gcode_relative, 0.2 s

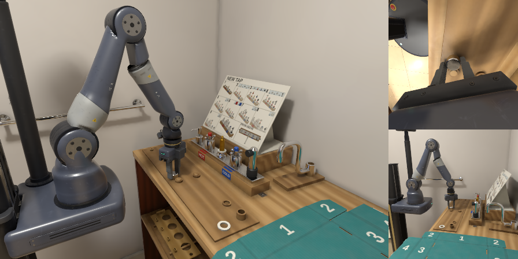R 386 41 30, 0 0 -100, 89 46 0, 36. Base. Camera 51 -730 510, 46 82 -34, 87 -49 -1

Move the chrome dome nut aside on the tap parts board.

G91 G1 X-0.3 Y0.1 Z0.2 A0.0 B0.0 C0.0 S29.0
